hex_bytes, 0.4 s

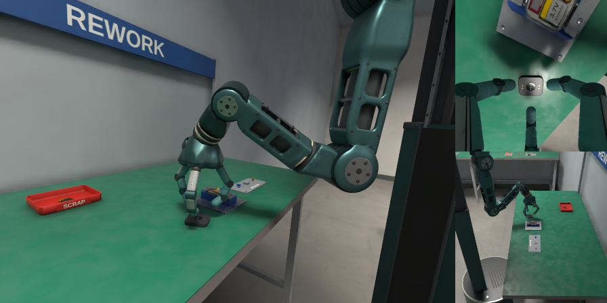R -51 199 466, 0 100 0, 79 0 -62, 58, tips 0 -37 143, 32 19 144, -32 19 144. Base. Camera 1036, 1 15 99, 100 -7 0

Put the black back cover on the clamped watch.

7FA7FC9028008008009A9800800800800800800800800800800800800
